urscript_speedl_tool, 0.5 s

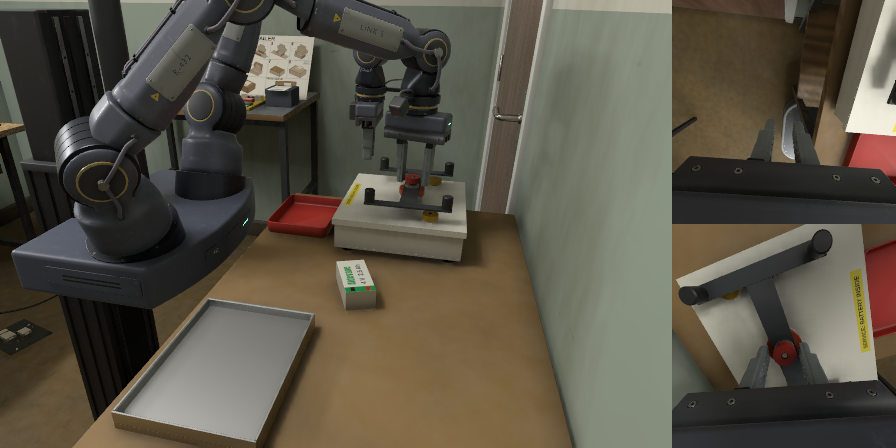R 148 292 832, 0 100 0, -89 0 46, 37. L 79 314 1063, 0 100 0, -23 0 -97, 22. Base. Camera 1254, 0 43 90, 100 -1 0

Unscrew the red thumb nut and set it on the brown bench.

speedl(in_tool([0.000, 0.000, -0.002, -0.01, 0.00, 0.89]), a=5) # right
rq_move(255) # right
speedl(in_tool([0.000, 0.000, 0.000, 0.00, 0.00, 0.00]), a=5) # left
rq_move(205) # left
set_base([0.000, 0.000, 0.000])
